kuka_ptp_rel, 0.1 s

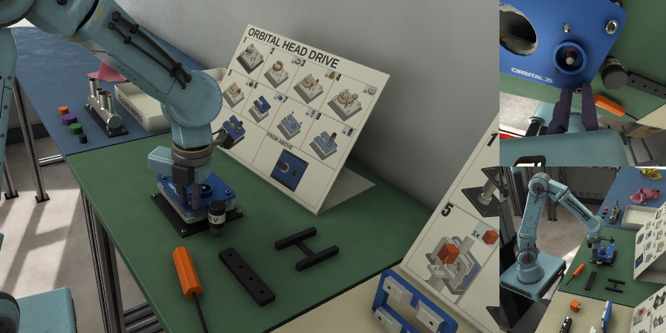R joints -49 15 -27 121 -5 53 138, 412 172 67, 1 0 -100, 71 -71 1, 16. Torso joints 424. Base. Camera 221 -458 542, 36 77 -52, 92 -40 5

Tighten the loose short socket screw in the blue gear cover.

PTP_REL {A1 0.93, A2 -0.18, A3 1.04, A4 -0.24, A5 -0.54, A6 0.25, A7 -4.38}
GRIP(23.3)
